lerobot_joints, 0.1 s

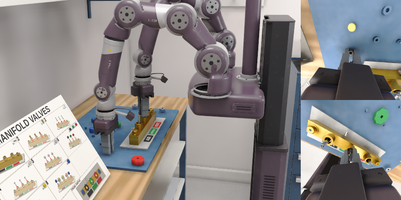R joints -33 25 30 107 0 18 -8, 342 -3 96, 0 0 -100, 66 -75 0, 15. L joints 4 38 34 95 0 14 -9, 418 212 25, 0 0 -100, -10 -99 0, 15. Torso joints 797. Base. Camera -32 1356 590, 23 -93 -30, -97 -24 -2
{"right_j1.pos": -33.5, "right_j2.pos": 25.0, "right_j3.pos": 30.2, "right_j4.pos": 106.6, "right_j5.pos": -0.2, "right_j6.pos": 18.1, "right_j7.pos": -7.6, "right_grip.pos": 16, "left_j1.pos": 3.5, "left_j2.pos": 37.7, "left_j3.pos": 33.5, "left_j4.pos": 94.9, "left_j5.pos": -0.2, "left_j6.pos": 13.8, "left_j7.pos": -9.2, "left_grip.pos": 16, "t1.pos": 796.6, "forward.pos": 0.0, "left.pos": 0.0, "turn_left.pos": 0.0}

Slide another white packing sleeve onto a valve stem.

{"right_j1.pos": -33.4, "right_j2.pos": 25.6, "right_j3.pos": 30.5, "right_j4.pos": 106.3, "right_j5.pos": -0.2, "right_j6.pos": 17.4, "right_j7.pos": -7.6, "right_grip.pos": 11, "left_j1.pos": 3.5, "left_j2.pos": 37.7, "left_j3.pos": 33.5, "left_j4.pos": 94.8, "left_j5.pos": -0.2, "left_j6.pos": 13.8, "left_j7.pos": -9.2, "left_grip.pos": 13, "t1.pos": 796.6, "forward.pos": 0.2, "left.pos": 0.2, "turn_left.pos": 0.0}
